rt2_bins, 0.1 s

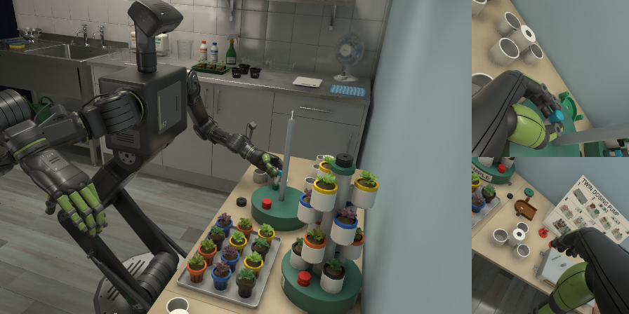R 201 -581 315, 0 -2 -100, 100 -1 0, 96, tips 15 -12 123, 21 106 124, 4 106 125, -13 107 122, -28 104 102. L 471 112 123, 59 -80 -12, -75 -59 30, 12, tips 16 -33 124, 24 -60 125, 6 -59 125, -10 -43 56, -22 -42 51. Base. Camera 649 -1027 734, -26 86 -44, 95 32 6

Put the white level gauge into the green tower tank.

0 128 128 128 128 128 128 0 128 128 128 128 128 128 128 128 128 128 128 128 128 128 128 126 127 127 135 120 128 255 128 128 128 128 128 128 128 128 128 128 128 128 128 128 128 128 128 128
